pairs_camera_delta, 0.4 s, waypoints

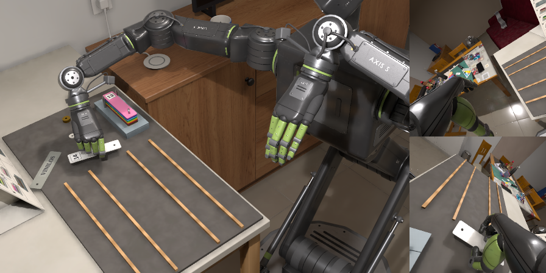R -303 43 1623, 5 74 67, 40 60 -70, 18, tips 17 23 107, 17 70 108, 6 44 69, -10 40 61, -21 40 56. L 169 4 1136, 6 75 65, 67 -51 53, 96, tips 15 12 123, 21 -106 124, 4 -106 125, -13 -107 122, -28 -104 102. Base. Camera 1945, -6 -75 -65

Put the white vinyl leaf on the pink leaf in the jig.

R: position x=+7 y=-57 z=-4 rotation rx=+0.9 ry=+12.2 rz=+10.4 grip=-15 thumb thumb_x=+0 thumb_y=+5 thumb_z=-2 index index_x=+1 index_y=-6 index_z=-2 middle middle_x=+0 middle_y=+0 middle_z=-4 ring ring_x=+0 ring_y=+0 ring_z=-3 little little_x=+0 little_y=+1 little_z=-3 | L: position x=+0 y=+0 z=+0 rotation rx=-0.1 ry=+0.0 rz=+0.0 | base forward=+0 left=+0 turn_left=+0.0
